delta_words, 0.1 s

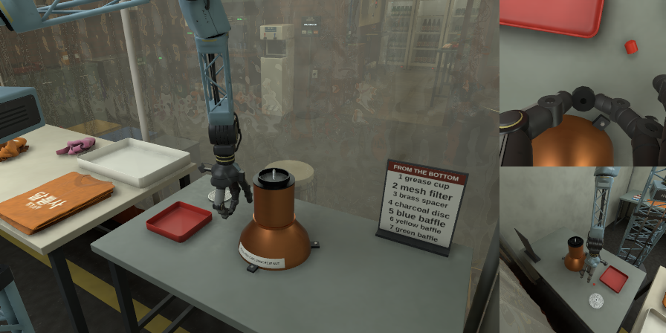R -92 623 1013, 0 100 0, 46 0 89, 24, tips 0 -24 175, 30 94 176, 0 23 177, -30 95 176. Camera 693, -1 42 91, 100 3 0

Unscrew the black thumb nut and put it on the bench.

R left 1 down 30 cw 6 close 15t500526489i500500500m500462481r500500500
